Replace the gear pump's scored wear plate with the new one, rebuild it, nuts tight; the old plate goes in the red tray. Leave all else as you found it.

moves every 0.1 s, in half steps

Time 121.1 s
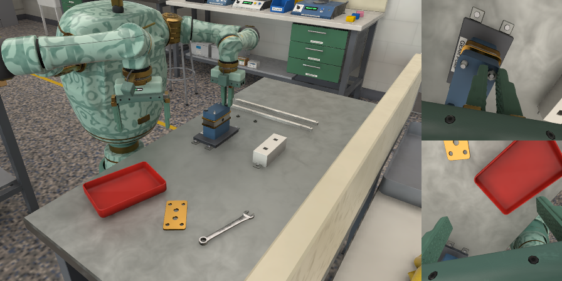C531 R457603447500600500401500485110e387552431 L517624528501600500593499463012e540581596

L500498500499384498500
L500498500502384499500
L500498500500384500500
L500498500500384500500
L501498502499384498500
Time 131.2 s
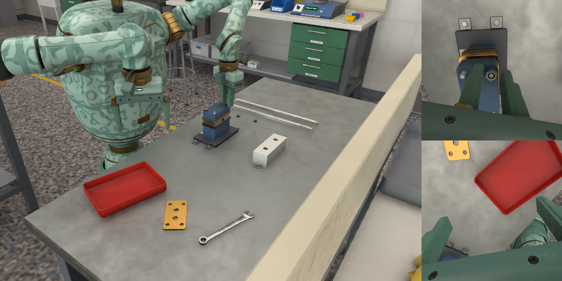C531 R457603447500600500401500485110e387552431 L517624528501600499559499420025e530535591

L498498501500554500500
L498498501500596500500
L500500500500616500500
L500500500500620500500
L498500501500620500500
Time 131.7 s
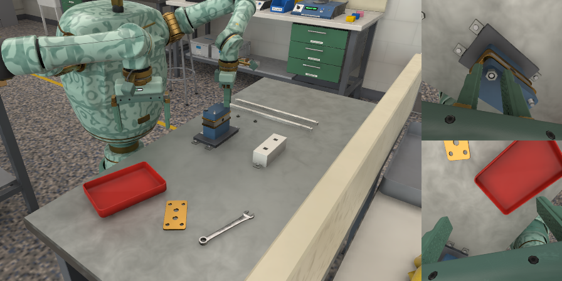C531 R457603447500600500401500485110e387552431 L517624528500600499471499404025e534543594

L498500501500620500500
L498500501500620500500
L500498500500618500500
L500498500500618500500
L498500501500620500500
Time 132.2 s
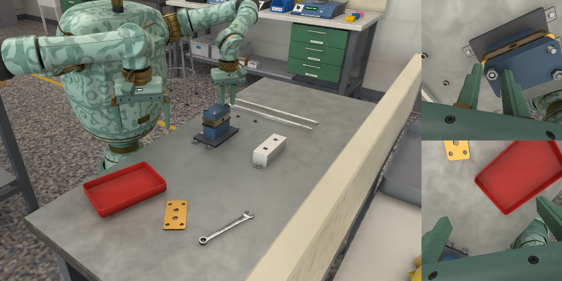C531 R457603447500600500401500485110e387552431 L517623528500600499401500484025e538553596

L499500503500620500500
L499500503500620500500
L500500500500618500500
L500500500500618500500
L498500501500620500500
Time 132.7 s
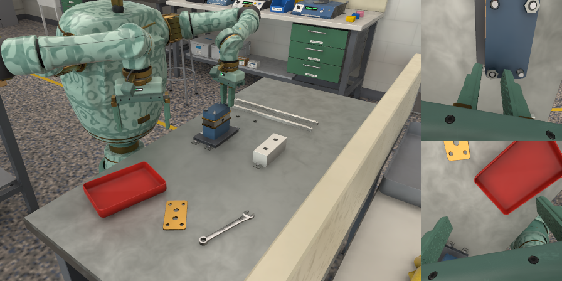C531 R457603447500600500401500485110e387552431 L517624528500600500442500582025e540563597

L498500501500620500500
L500498500500618500500
L500498500500618500500
L498500501500620500500
L498500501500620500500
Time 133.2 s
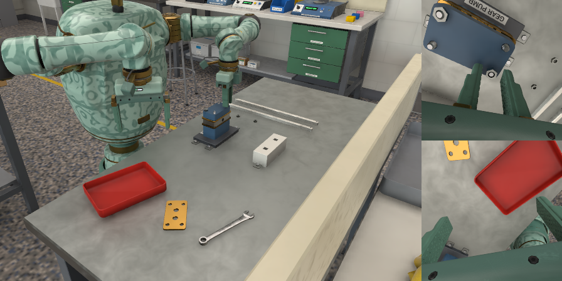C531 R457603447500600500401500485110e387552431 L517624528500600500549500587025e541571596

L500500500500620500500
L500500500500620500500
L500500500500618500500
L498498501500618500500
L498498501500618500500
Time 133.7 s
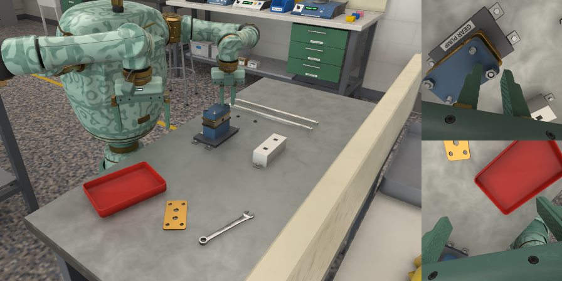C531 R457603447500600500401500485110e387552431 L517623528501600500600499495025e540580596

L498500501500620500500
L500500500500620500500
L500500500500612500475
L498500501500570500500
L498500501
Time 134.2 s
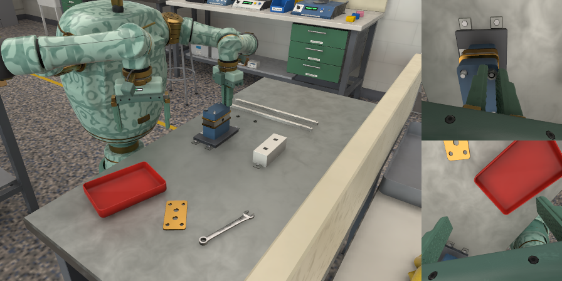C531 R457603447500600500401500485110e387552431 L517624528501600499560499420012e539588595

hold
L500500500500492500500
L500500500500450500500
L500500500500404500500e505476504
L500500500500384500500
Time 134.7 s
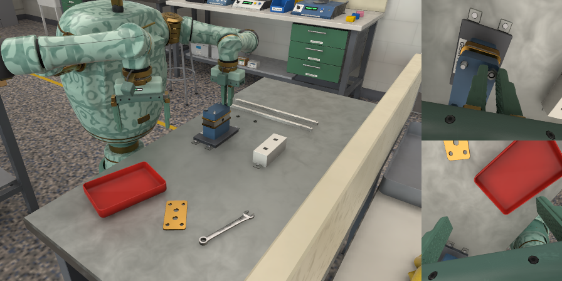C531 R457603447500600500401500485110e387552431 L517624528501600499590499456012e540585595

L500500500500382500500
L500500500500380500500
L500500500500380500500
L500500500500380500500
L500500500500380500500
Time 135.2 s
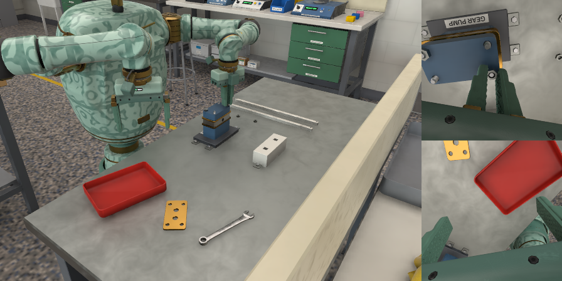C531 R457603447500600500401500485110e387552431 L517623528500600500578500562012e541575596

L501500502502380499500
L501500502502382499500
L501500502500380500500
L500500500500380500500
L501500502502382499500
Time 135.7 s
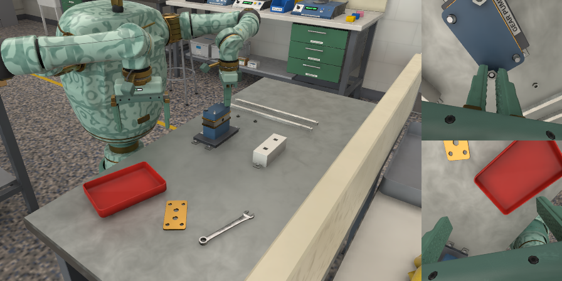C531 R457603447500600500401500485110e387552431 L517623528500600499478501598012e540566597

L501500502502382499500
L501500502502380499500
L501500502502380499500
L501500502502380499500
L501500502500380500500
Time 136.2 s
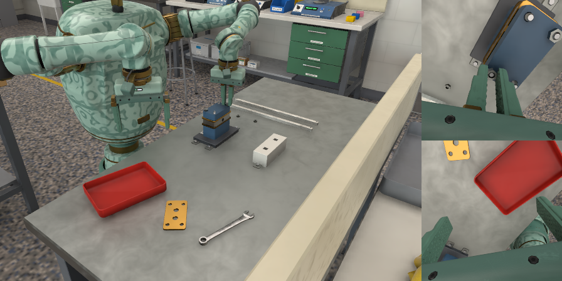C531 R457603447500600500401500485110e387552431 L517623528500600499403500522012e539557596

L501500502500380500500
L501500502500382500500
L501500502502382499500
L501500502503380501500
L501500502500380500500
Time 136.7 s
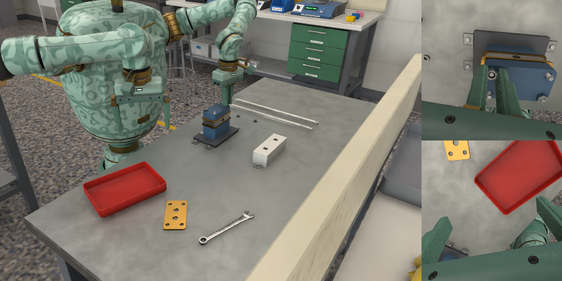C531 R457603447500600500401500485110e387552431 L517623528500600499438499422012e536548595

L501498502500380500500
L501498502500382500500
L501498502502380499500
L501498502502380499500
L501498502502390499500
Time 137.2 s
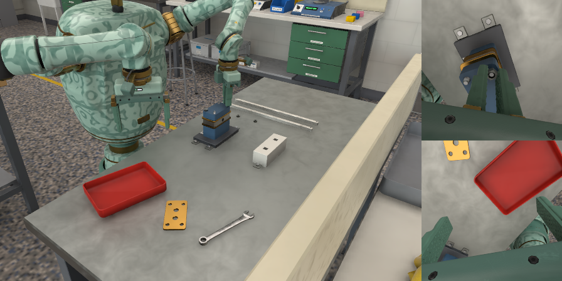C531 R457603447500600500401500485110e387552431 L517623528500600499543499409012e532538592

L501498502501430497500
hold
L501500502500496500500
hold
L501500502500502500513
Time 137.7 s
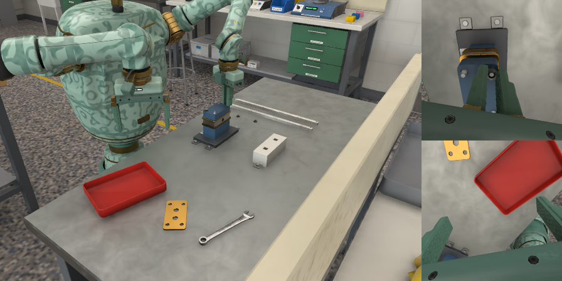C531 R457603447500600500401500485110e387552431 L517623528500600499561499421012e530534591

L501500502500504500500
L500498500500514500500
L497498499500554500500
L497500499500596500500
L498500501500616500500
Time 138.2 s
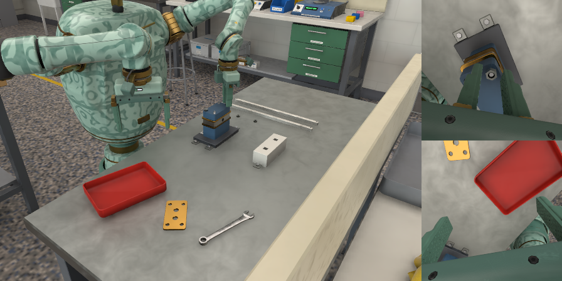C531 R457603447500600500401500485110e387552431 L517623528500600499516499401025e532538592

L499500503500620500500
L498500501500620500500
L500500500500618500500
L500498500498618501500
L498498501498620501500
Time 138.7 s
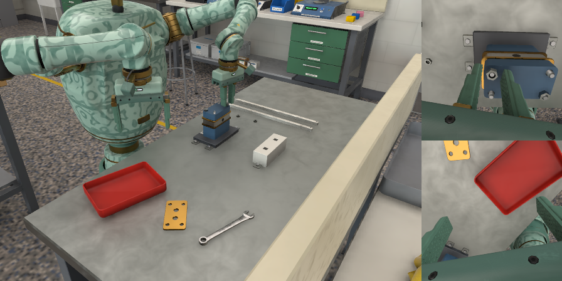C531 R457603447500600500401500485110e387552431 L517623528500600499418499443025e537549596

L498500501500620500500
L498500501500620500500
L500500500500618500500
L500500500500620500500
L498500501500620500500
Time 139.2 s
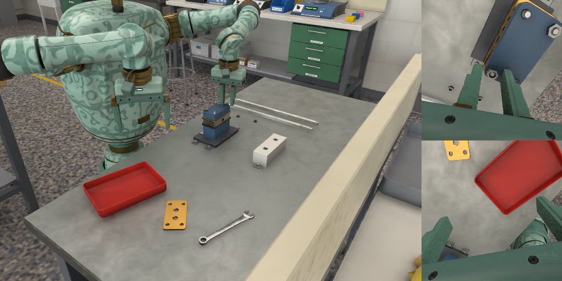C531 R457603447500600500401500485110e387552431 L517623528500600500413500549025e539559596

L498500501500618500500
L498500501499618498500
L500500500498620501500
L501498502500620500500
L501498502500620500500
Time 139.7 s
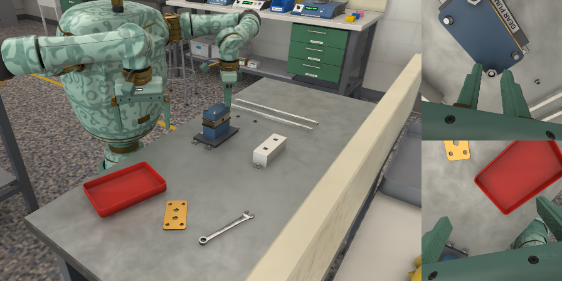C531 R457603447500600500401500485110e387552431 L517623528500600500506500600025e540568597

L498500501500620500500
L498500501500618500500
L498500501498618501500
L500500500498620501500
L500500500500620500500
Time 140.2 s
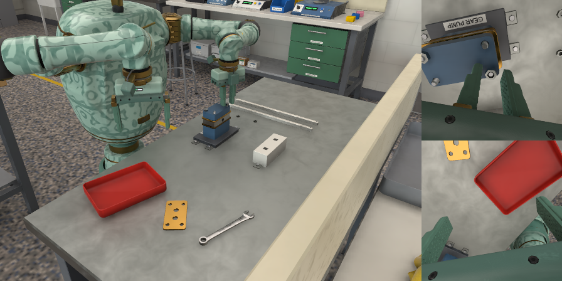C531 R457603447500600500401500485110e387552431 L517623528500600500592500538025e540577596

L500498500500618500500
L500498500500620500500
L498500501500620500500
L498500501500620500500
L497500499500610500475
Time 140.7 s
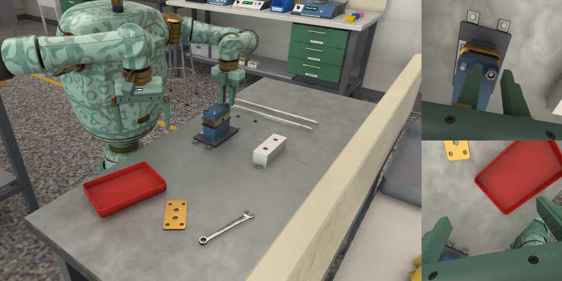C531 R457603447500600500401500485110e387552431 L517623528501600500575499434025e540586595

L500500500500568500500
L500500500500524500500
hold
L500500500500492500500
L500500500500450500500
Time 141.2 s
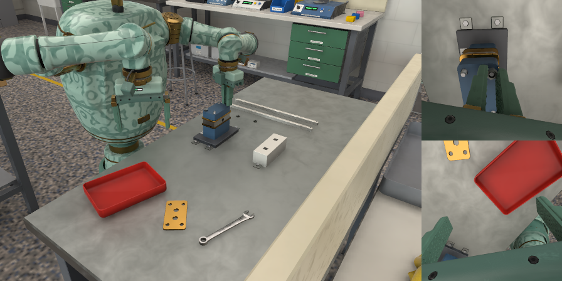C531 R457603447500600500401500485110e387552431 L517623528501600500565499424012e539588594

L500500500499404498500
L501500502499384498500e505470506
L501500502500380500500
L501500502500380500500
L500500500500380500500
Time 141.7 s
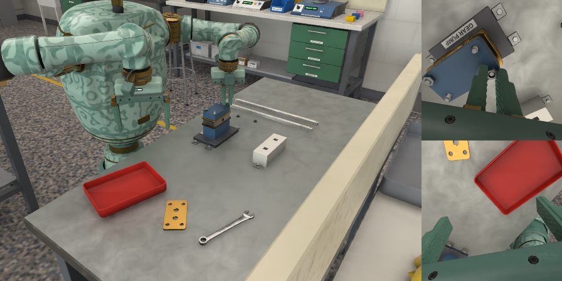C531 R457603447500600500401500485110e387552431 L517623528500600499598500522012e540579596

L500500500500380500500
L501500502502380499500
L501500502502380499500
L501500502500380500500
L501500502500380500500
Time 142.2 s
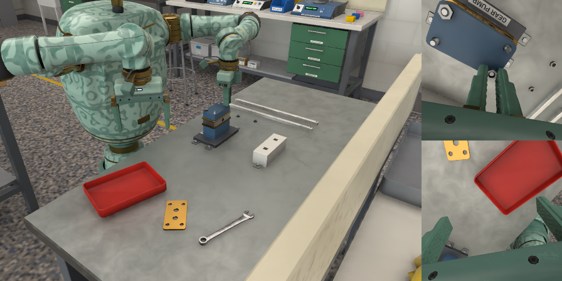C531 R457603447500600500401500485110e387552431 L517623528500600499522501597012e541570597

L501500502502382499500
L501500502502382499500
L501500502502380499500
L501500502502380499500
L501500502502380499500
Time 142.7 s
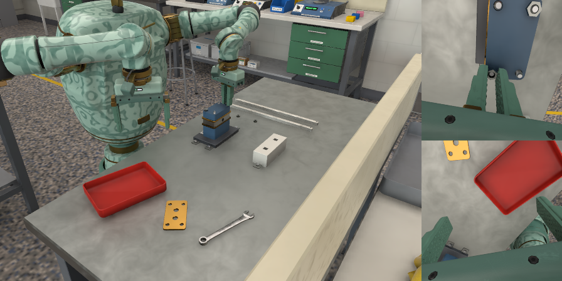C531 R457603447500600500401500485110e387552431 L517623528500600499422501563012e540561597

L501500502500380500500
L501500502500380500500
L501500502500382500500
L501500502502382499500
L501500502503380501500
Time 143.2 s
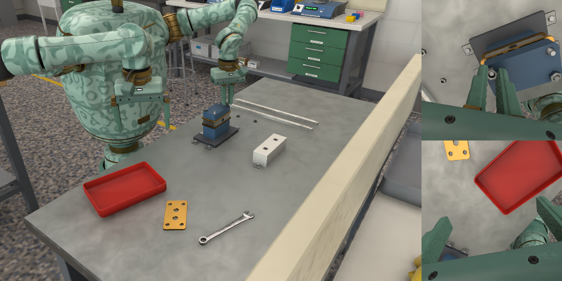C531 R457603447500600500401500485110e387552431 L517623528500600499410500457012e537552596

L501500502500380500500
L501500502500380500500
L501500502500382500500
L501500502502382499500
L501500502502380499500
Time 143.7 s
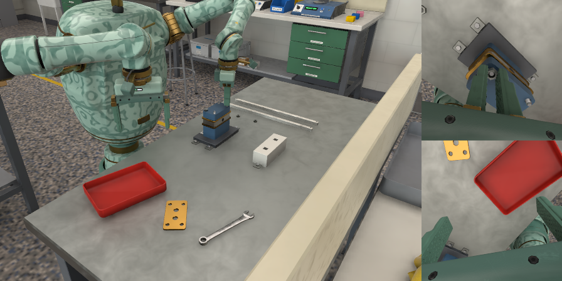C531 R457603447500600500401500485110e387552431 L517623528500600499499499400012e534542594

L501500502502380499500
L501500502502388499500
L501500502502430499500
hold
L501500502499496498500
